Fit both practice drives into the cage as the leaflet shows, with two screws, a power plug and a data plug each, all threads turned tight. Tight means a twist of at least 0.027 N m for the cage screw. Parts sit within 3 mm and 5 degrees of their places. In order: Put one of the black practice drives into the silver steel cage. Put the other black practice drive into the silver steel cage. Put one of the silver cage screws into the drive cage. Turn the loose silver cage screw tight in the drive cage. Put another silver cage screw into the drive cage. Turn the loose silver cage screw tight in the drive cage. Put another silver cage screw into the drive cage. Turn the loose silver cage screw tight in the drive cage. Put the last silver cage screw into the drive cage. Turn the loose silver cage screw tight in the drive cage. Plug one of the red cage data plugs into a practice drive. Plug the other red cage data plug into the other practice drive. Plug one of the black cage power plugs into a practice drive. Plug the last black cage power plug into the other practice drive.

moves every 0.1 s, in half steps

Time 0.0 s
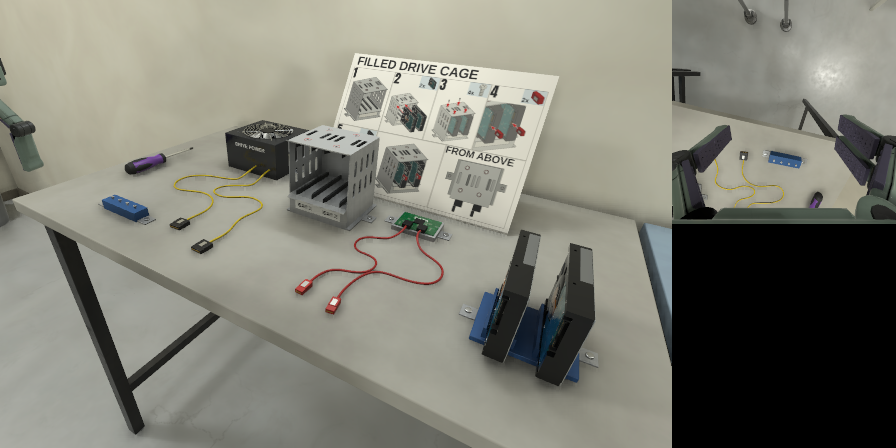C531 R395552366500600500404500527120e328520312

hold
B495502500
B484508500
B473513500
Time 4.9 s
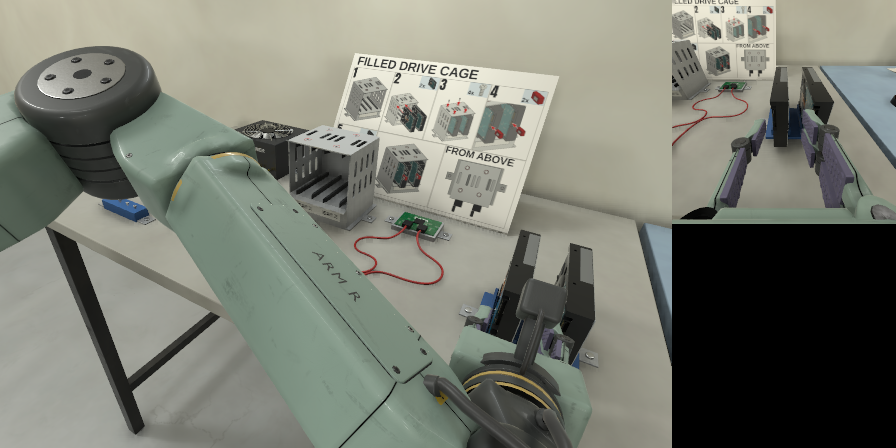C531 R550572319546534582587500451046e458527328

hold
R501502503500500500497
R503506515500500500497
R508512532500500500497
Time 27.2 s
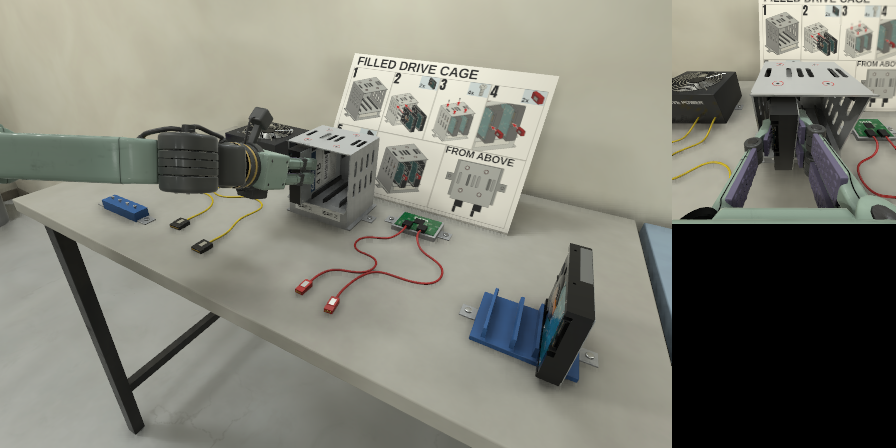C531 R489568409547534581587500450025e370549354

hold
hold
R504500505500500500510
hold
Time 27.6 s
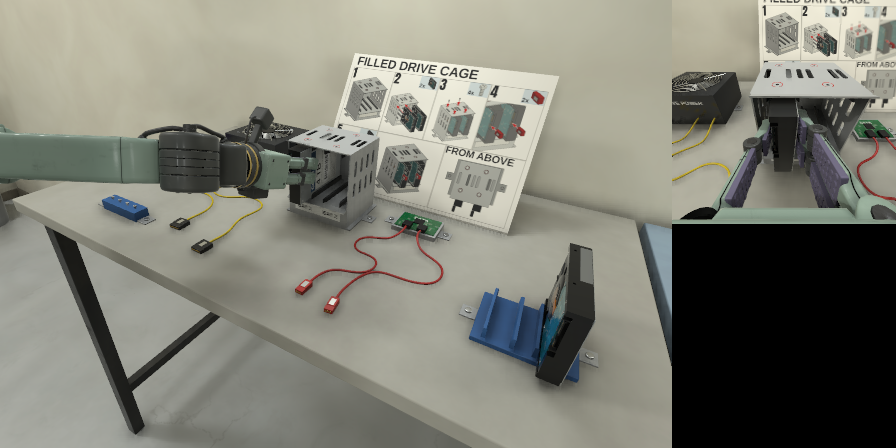C531 R490568409547534581587500450030e371549354

R503500504
hold
hold
hold
R492496489
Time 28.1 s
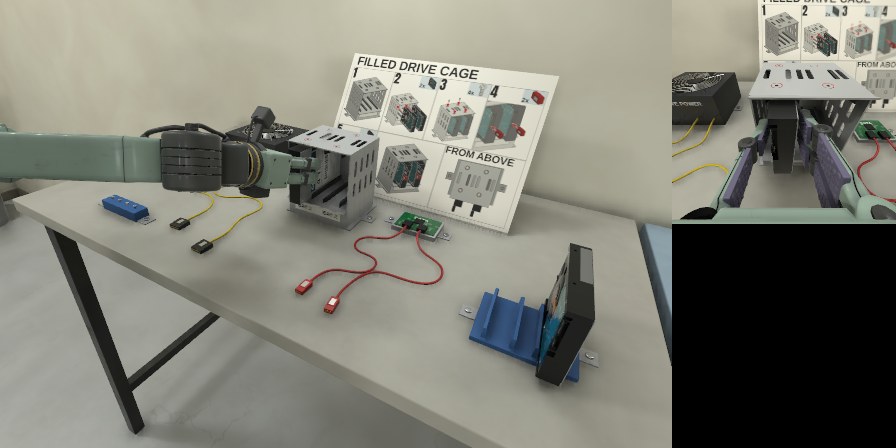C531 R490568409547534581587500450035e371549354

R486490476
R477482455e475480491
R479478438
R502484426
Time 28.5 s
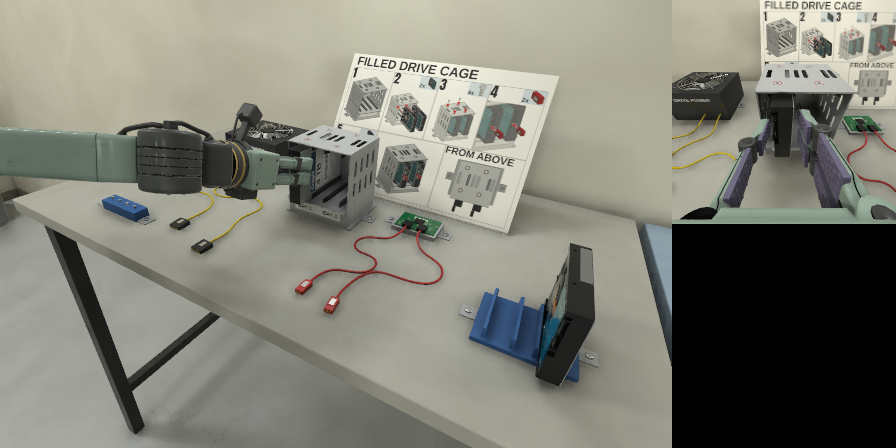C531 R486565401547534581587500450035e367546352

R535492416
R563500411e580490521
R575502409e595488522
R577504410e607488518
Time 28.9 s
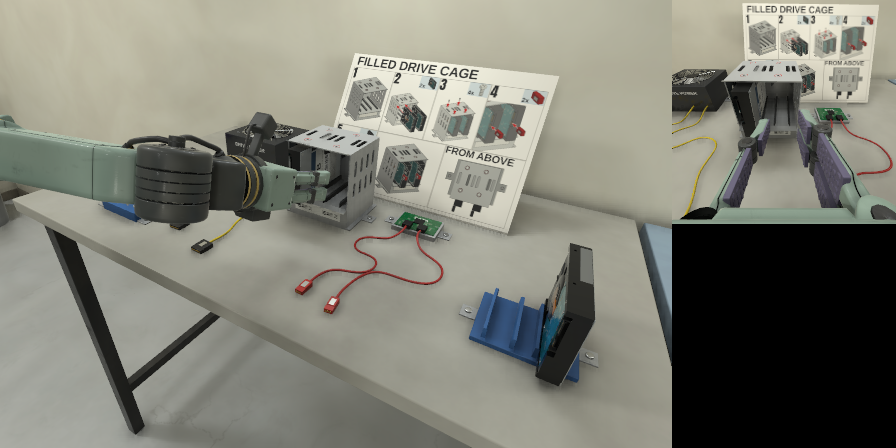C531 R496564383547534581587500450035e380544356

R577506410
R579506411e616492505
R581506407e624456490
R579506411e623426476
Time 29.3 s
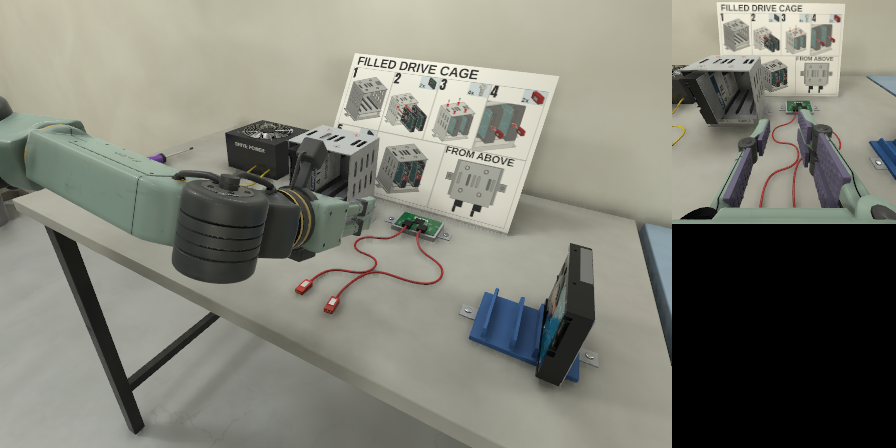C531 R512566365547535581587500450035e403540356

R577502410e620438468
R576504412e615450461
R576506412e613472457
R577502410e610488453
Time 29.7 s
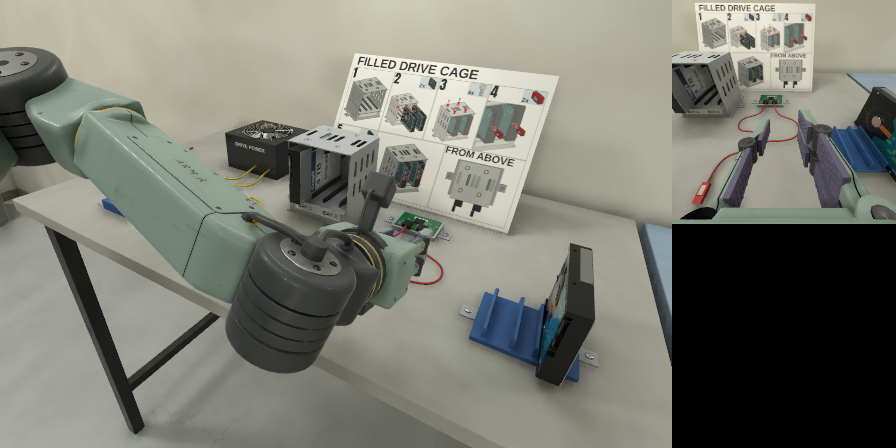C531 R528566346547534582587500451035e428529349

R579506406e610484442
R580504409e602482435
R576504412e596498434
R577504410
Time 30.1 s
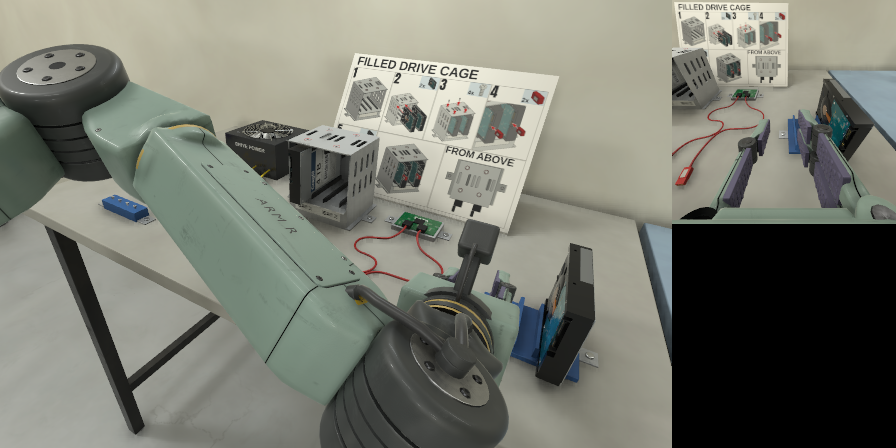C531 R545567327546534582587500451035e450528336

R575506413e584506425
R569510424e572494423
R559514443e554496436
R541518475500502500500e530508466
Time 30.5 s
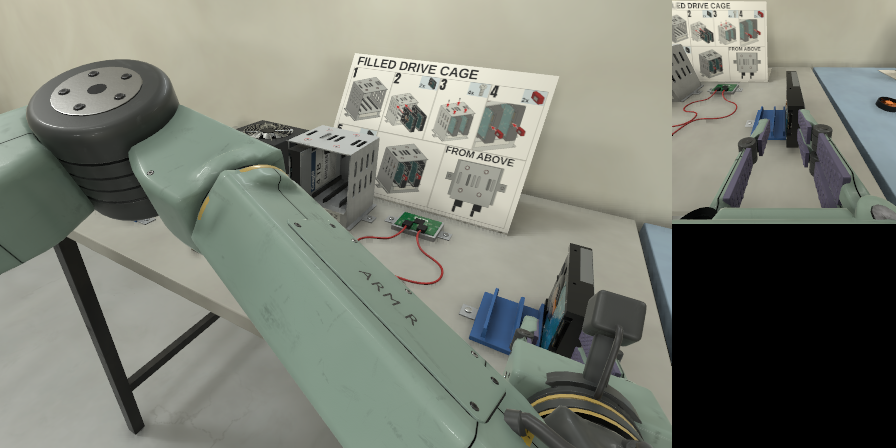C531 R559569312546534582587500451035e465528321

R525522500
R508514511
R501506507
hold
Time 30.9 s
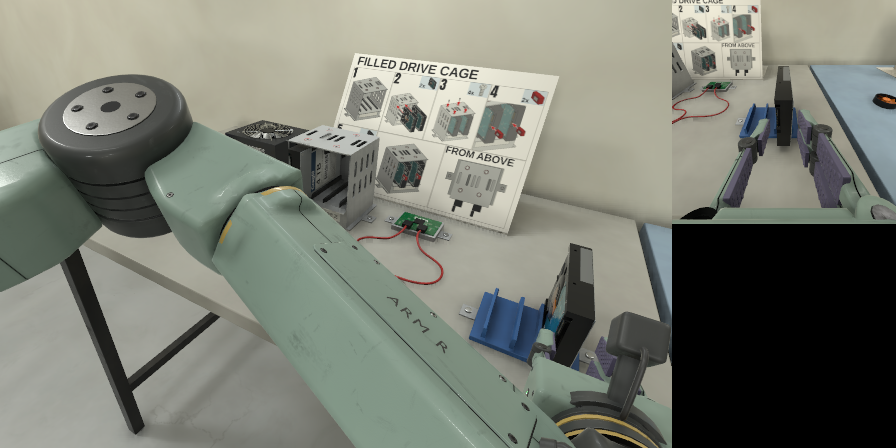C531 R562572312547534581587500450035e467530319

hold
R509506516500500500509
R517514532
R524520543
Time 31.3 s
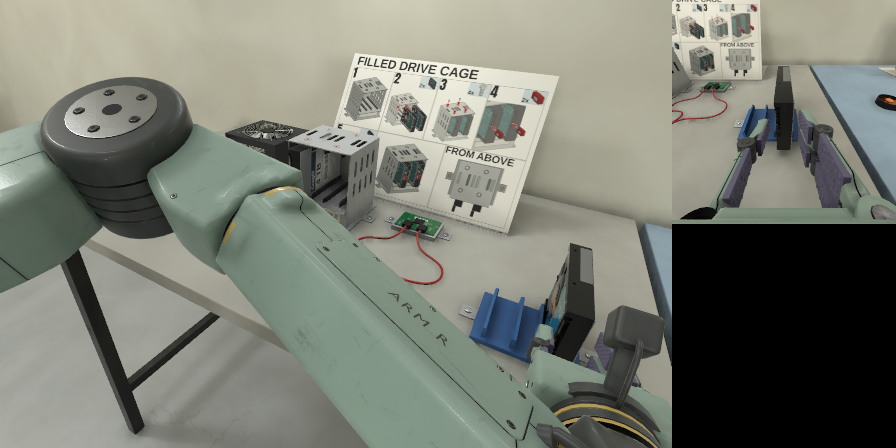C531 R564573315547534582587500450040e467531320

R524518543
R522516539
R516512529
R509508516
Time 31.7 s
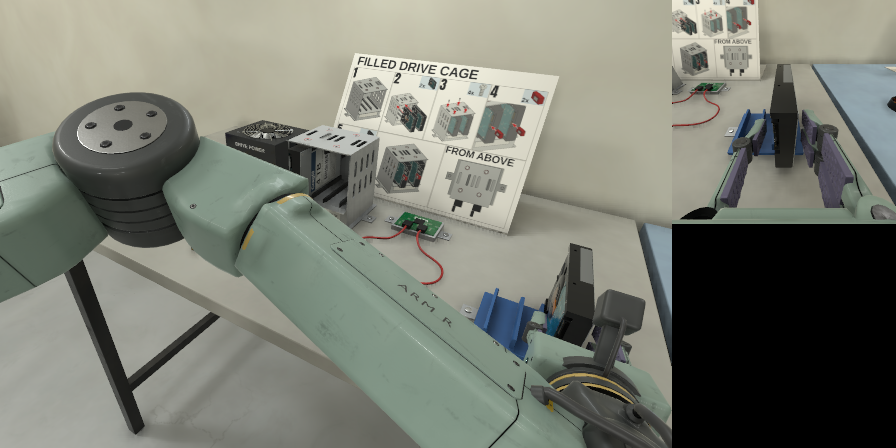C531 R568577323546535582587500450044e466534321

hold
hold
hold
R500498500500500500460
R500498500500500500460
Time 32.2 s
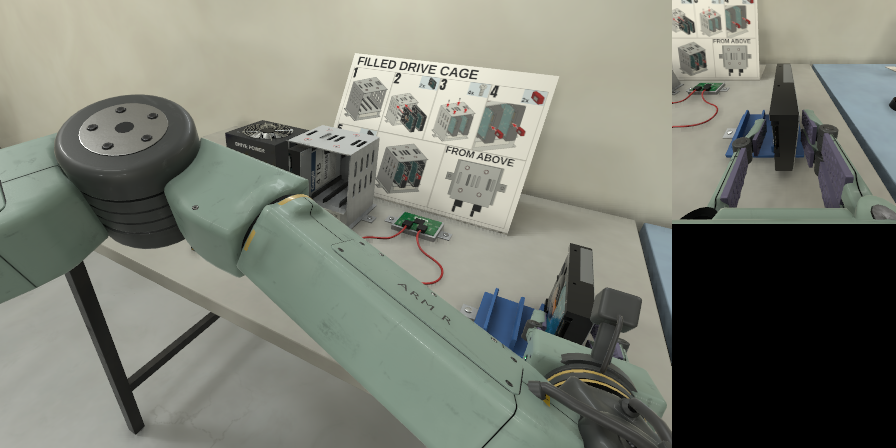C531 R569577324547534581587500450044e466534322

R500500500500500500460
R500500500500500500460
hold
hold
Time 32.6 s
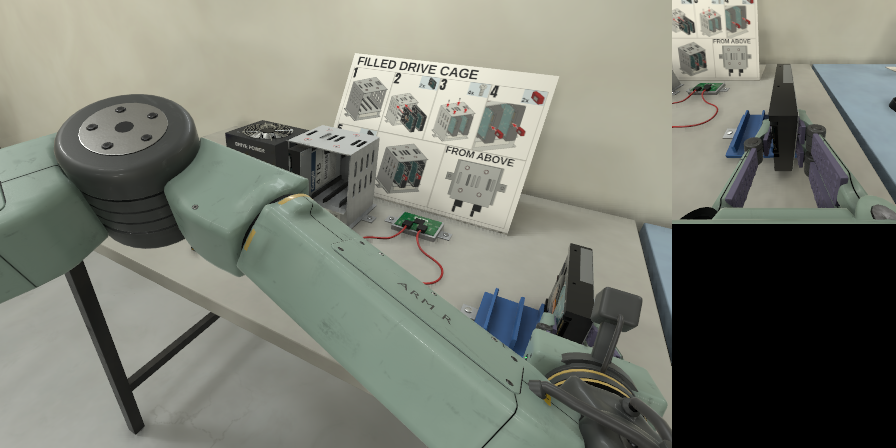C531 R569577324547534581587500450025e466534322

hold
hold
hold
hold
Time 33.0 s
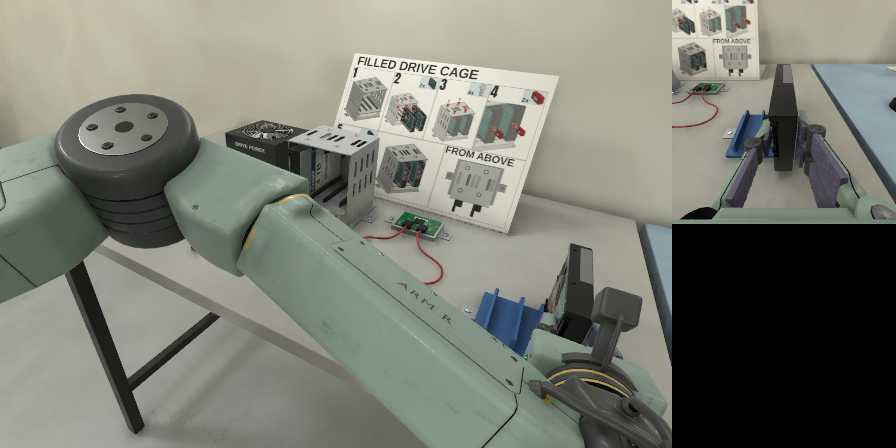C531 R569577324547534581587500450025e466534322

R500490500
R500478500
R500460500
R500450500
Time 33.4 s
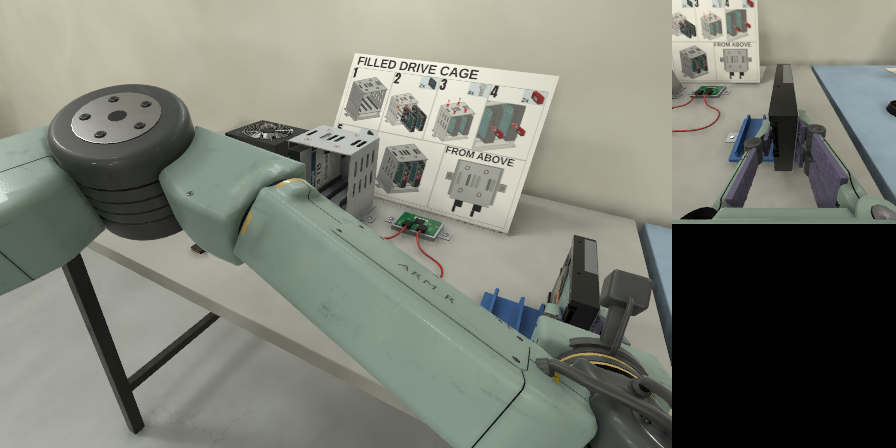C531 R569572324547536581587500450025e466532322

R498454499504500497500
R498466499
R500480500
hold
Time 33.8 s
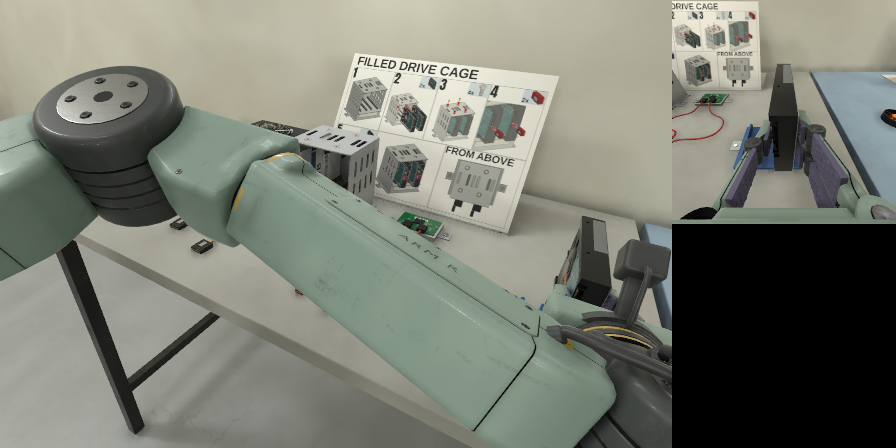C531 R569567324547535581587500450025e465529322

hold
hold
R488496500
R474494506
R450490516
